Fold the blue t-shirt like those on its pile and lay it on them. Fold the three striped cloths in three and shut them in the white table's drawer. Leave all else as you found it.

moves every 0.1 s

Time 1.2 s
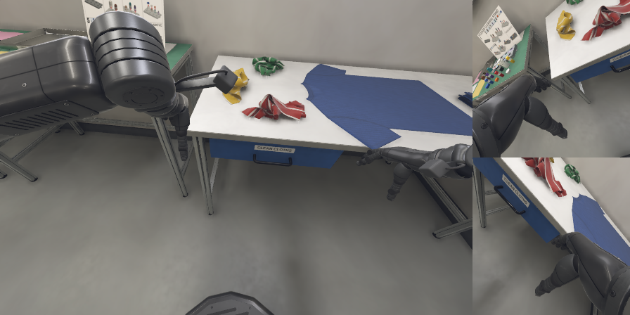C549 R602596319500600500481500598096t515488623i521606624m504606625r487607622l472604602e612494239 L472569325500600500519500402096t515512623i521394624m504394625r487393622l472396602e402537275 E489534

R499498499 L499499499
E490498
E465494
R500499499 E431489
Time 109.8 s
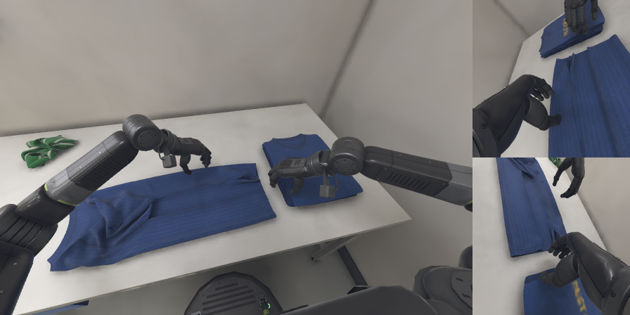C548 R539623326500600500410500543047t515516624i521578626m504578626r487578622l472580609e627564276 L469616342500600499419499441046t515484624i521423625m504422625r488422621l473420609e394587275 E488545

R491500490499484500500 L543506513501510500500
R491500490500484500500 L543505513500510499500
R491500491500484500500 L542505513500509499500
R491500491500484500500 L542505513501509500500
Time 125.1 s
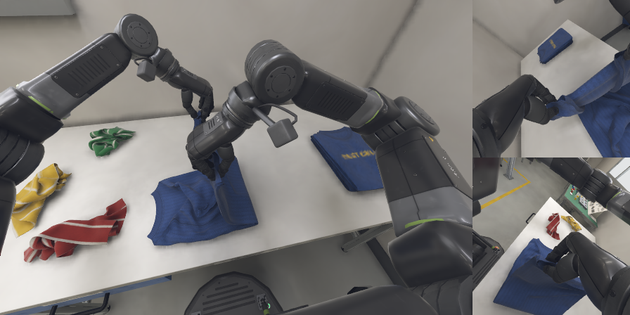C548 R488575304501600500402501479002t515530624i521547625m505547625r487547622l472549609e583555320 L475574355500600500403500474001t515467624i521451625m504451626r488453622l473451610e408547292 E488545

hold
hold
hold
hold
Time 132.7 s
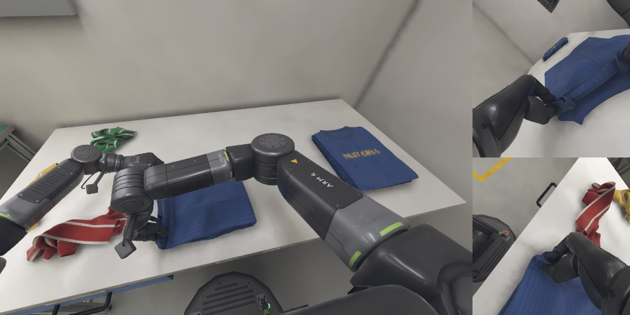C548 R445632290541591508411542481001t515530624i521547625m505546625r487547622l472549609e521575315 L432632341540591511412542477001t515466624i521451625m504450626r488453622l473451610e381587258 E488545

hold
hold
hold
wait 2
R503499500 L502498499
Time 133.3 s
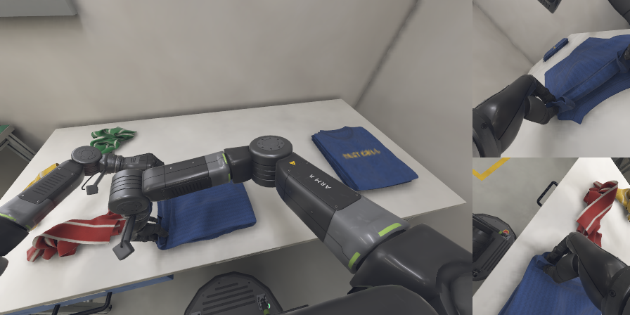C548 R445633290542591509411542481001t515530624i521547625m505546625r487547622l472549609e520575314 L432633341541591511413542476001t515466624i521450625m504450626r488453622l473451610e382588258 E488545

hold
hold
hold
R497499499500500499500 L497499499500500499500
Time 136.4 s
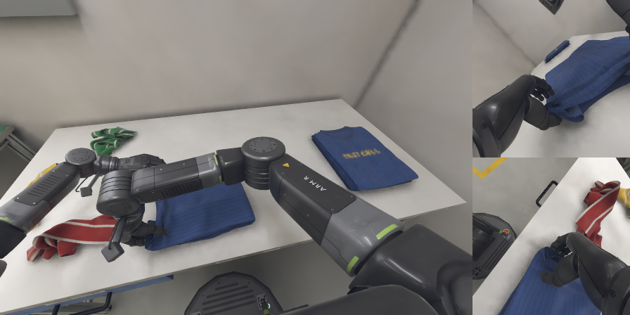C548 R442633290544589510413545481047t515516625i521578625m504578625r487579622l472580609e516575312 L429633340544589512414545477048t515485625i521422625m504422626r488422622l472420609e381588257 E488545

R493495498499500503500 L493494498499500503500
R492494497499500504500 L492494497499500504500
R491494497499500504500 L491494497499500504500
R492493497500501504500 L490493498499500504500
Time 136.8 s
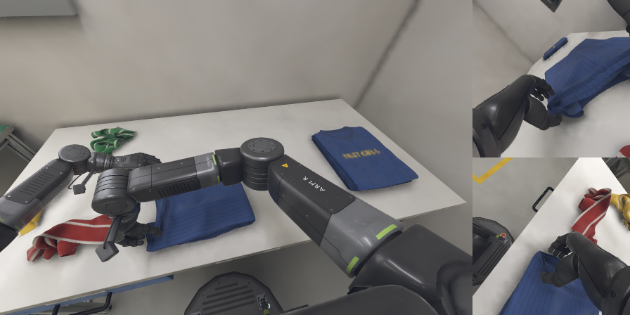C548 R437631289540591508411540481047t515516625i521578625m504578625r487579622l472580609e515575312 L425631340539592510412540476048t515485625i521422625m504422626r488422622l472420609e380586257 E488545

R498490499500503505500 L489489499499500506500
R504485501500506506500 L488486500498501509500
R511481503500509506500 L487482501498502511500
R515479503499510507500 L486481502497502512500
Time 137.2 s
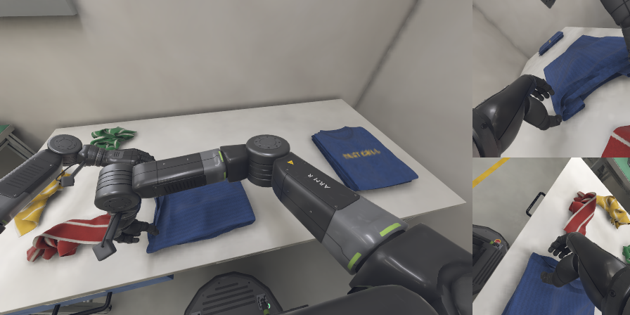C548 R438625289533594505406533488047t515516625i521578625m504578625r487579622l472580609e519574314 L419626340528596507407529477048t515485625i521422625m504422626r488422622l472420609e378580258 E488545

R517478504499511507500 L485480502497501512500e497479508
R517477503500511507500 L485480502497501512500
R516477503500511506500 L485480502497502512500
R516479503500511506500e520493508 L486481502497502512500
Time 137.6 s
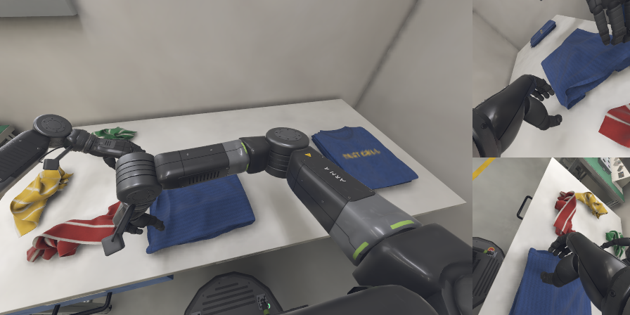C548 R443617290524597501403524502047t515516625i521578625m504578625r487579622l472580609e530572319 L412619341513599503404513477048t515485625i521422625m504422626r488422622l472420609e377572261 E488545

R514483503500509505500e515493506 L489484502498501510500
R510487502500506504500 L492487501499501507500
R505493500 L496493500
R502497499500501500500
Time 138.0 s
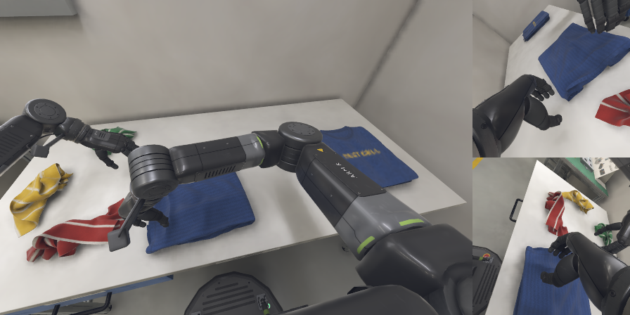C548 R448611292517599498402517513047t515516625i521578625m504578625r487579622l472580609e535570321 L406613341501600500402501479048t515485625i521422625m504422626r488422622l472420609e377568263 E488545

L501499499500500501500
hold
L502498500
R502499499500501500500t500497499i500502500m500502500r500503500l501503500 Lt500501500i500498500m500499500r500498500l500498500
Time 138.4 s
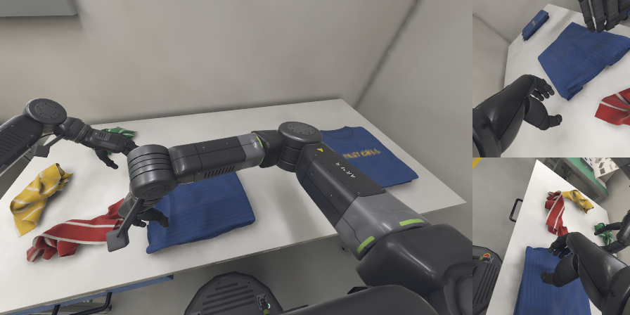C548 R448611292517598498402517514047t515516625i521578625m504578625r487579622l472580609e535570321 L406613341500600500402500479048t515485625i521422625m504422626r488422622l472420609e378568264 E488545

R503499501500504500500t500494499i500505500m500505500r500505500 L503498499500499500500t500505500i500494500m500495500r500494500l500494500
R504500502500508501500t500495500r500505500 L505499499
R505500504501513501500l500502500 L507499500500498500500
R507500505502516501500 L510499500500497500500
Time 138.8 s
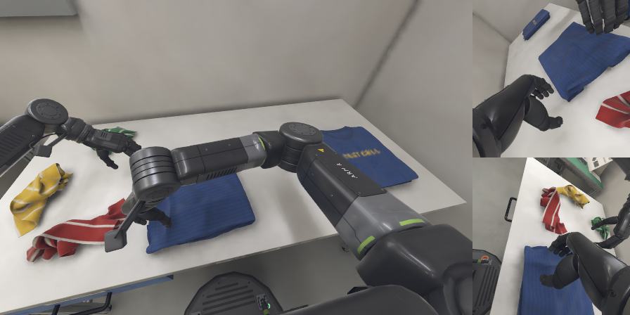C548 R449611293516599496405517525057t515511624i521583625m504583625r487584622l473584609e536570321 L408613341500600500403500477057t515489625i521417625m504417626r488416622l472414609e377568263 E488545

R508499506502518501500l500502500 L510498500500496500500
R508500506502518501500 L509499500500496500500
R507500506502518501500 L509499500500496500500
R507500506502519501500 L510499500500496500500
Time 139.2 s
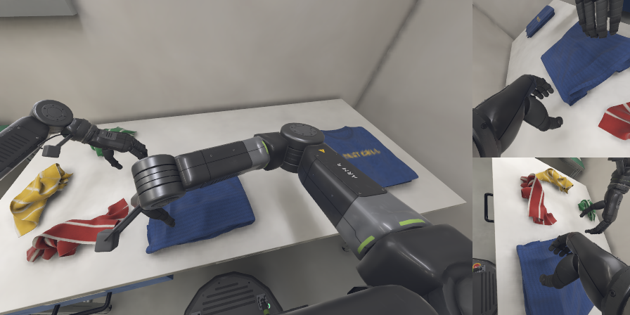C548 R451611295514599495414514550058t515510624i521583625m504583625r487584622l473586609e537571321 L412613342500600500404500472058t515489625i521416625m504417626r488416622l472414609e377568263 E488545

R508500506502519500500 L510498500500496500500
R508500506502518500500 L509499500500496500500
R508499506502518501500e496499499 L509499500501497500500
R507499506502518501500e495498499 L510499500501497500500
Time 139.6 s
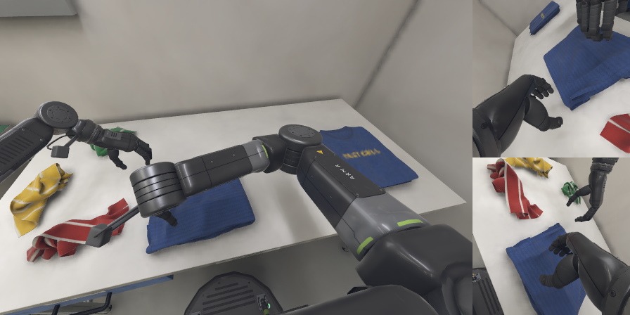C548 R454612298511599494429512569058t515510624i521583625m504583625r487584622l473586609e536572321 L415613342500600500406500467058t515489625i521416625m504417626r488416622l472414609e377569262 E488545

R507500505502518501500e494499499 L510498499500496500500
R507500505502518501500e494494500 L510499500500496500500
R508500505502518501500e494487501 L509499500500497500500
R508499506502518500500e493483501 L509498500500497500500
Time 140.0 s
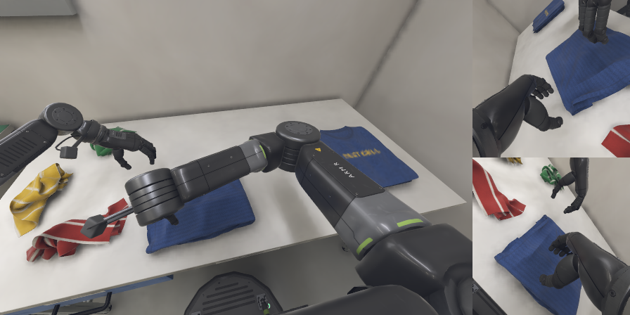C548 R457612301508600494453509588058t515510624i521583625m504583625r487584622l473586609e534569321 L419613343500600500408500462058t515489625i521416625m504417626r488416622l472414609e377569262 E488545

R508500506502518500500e493483501 L510499500500496500500
R507500506502518501500e492483500 L510499500500496500500
R507500505502518501500e493484500 L510499500500496500500
R507499506502518501500e492485499 L510498500500497500500
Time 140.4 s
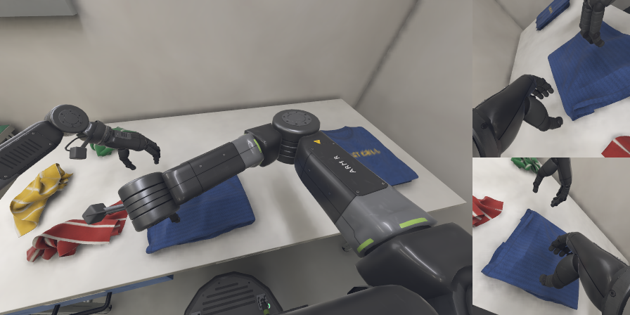C548 R459612304505600495478506597058t515510624i521583625m504583625r487584622l473586609e531562321 L423613343500600500410500456058t515489625i521416625m504417626r488416622l472414609e377569262 E488545

R508500506501518501500e493486499 L510498500501497500500
R508500506501518501500e494492499 L509499500501496500500
R508499505502518500500 L509499500500496500500e499497500
R507499505502518500500 L510498500500497500500
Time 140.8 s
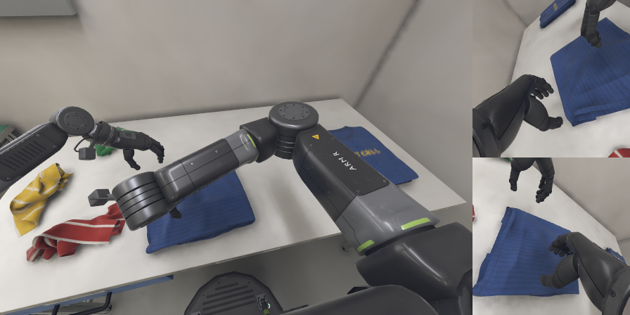C548 R462613306503600496502504600058t515510624i521583625m504583625r487584622l473586609e529558321 L426613343500600500412500452058t515489625i521416625m504417626r488416622l472414609e377568262 E488545

R507500505502519501500 L510498500500497500500
R508500506502519501500e495504498 L509498500500496500500
R508500506502518501500e495495498 L509499500500496500500
R507500505502517501500e494488498 L509499500500496500500
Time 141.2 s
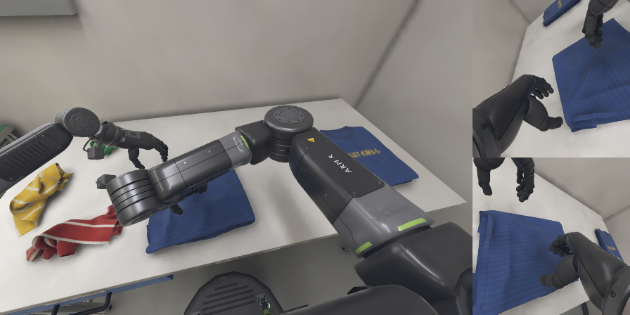C548 R465613309501600499532501595058t515510624i521583625m504583625r487584622l473586609e527559320 L430613344500600500415500447058t515489625i521416625m504417626r488416622l472414609e377568263 E488545

R506500504501514501500e494489498 L508499500500497500500
R505499503501511500500e496493499 L506499499500498500500
Re496496499
hold
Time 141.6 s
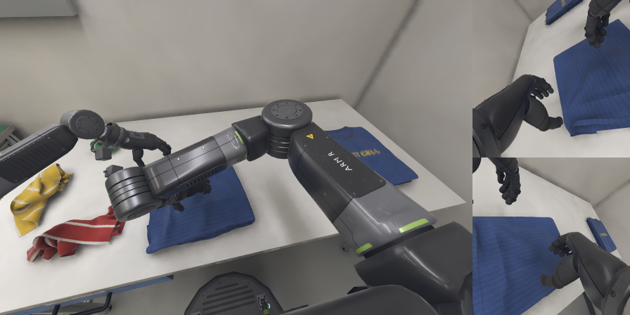C548 R467613311500600500547500588058t515510624i521583625m504583625r487584622l473586609e525556320 L432613344500600500417500444058t515489625i521416625m504417626r488416622l472414609e377568263 E488545

R501499499500500500500
R501499499 L502498500
hold
B498505495
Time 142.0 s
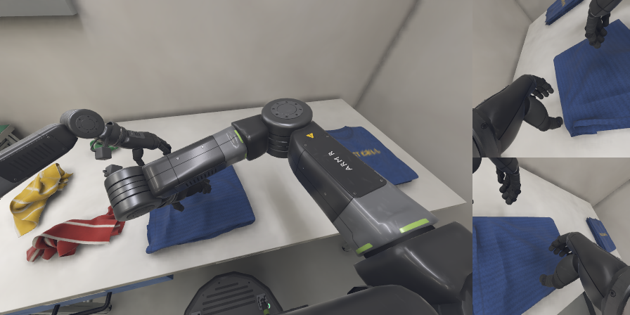C548 R467613311500600500547500588058t515510624i521583625m504583625r487584622l473586609e525556320 L432613344500600500417500444058t515489625i521416625m504417626r488416622l472414609e377568263 E488545

L501499499 B495514487
B491524477
B488533468
B485541459
